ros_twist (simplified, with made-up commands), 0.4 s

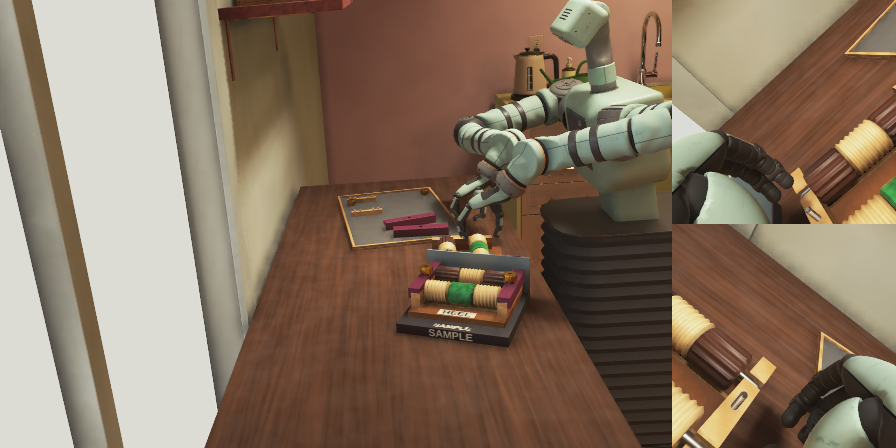R 413 171 69, 1 18 -98, 100 -6 0, 8, tips 15 25 91, 15 54 91, 6 36 62. L 411 370 110, 5 -14 -99, -100 5 -5, 52, tips 13 -7 105, 18 -72 105, 3 -71 105. Base. Camera 597 1818 625, 8 -95 -31, -100 -6 -8

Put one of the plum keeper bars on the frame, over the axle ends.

right_twist: {linear: {x: 0.000, y: 0.000, z: 0.000}, angular: {x: 0.00, y: 0.00, z: 0.00}}
right_gripper: {position: 0.008}
right_thumb: {thumb_x: 0.000, thumb_y: 0.000, thumb_z: 0.000}
right_index: {index_x: 0.000, index_y: 0.000, index_z: 0.000}
right_middle: {middle_x: 0.000, middle_y: 0.000, middle_z: 0.000}
left_twist: {linear: {x: 0.003, y: 0.037, z: 0.025}, angular: {x: -0.15, y: 0.11, z: -0.02}}
left_gripper: {position: 0.052}
left_thumb: {thumb_x: 0.000, thumb_y: 0.000, thumb_z: 0.000}
left_index: {index_x: 0.000, index_y: 0.000, index_z: 0.000}
left_middle: {middle_x: 0.000, middle_y: 0.000, middle_z: 0.000}
cmd_vel: {linear: {x: 0.000, y: 0.000}, angular: {z: 0.000}}
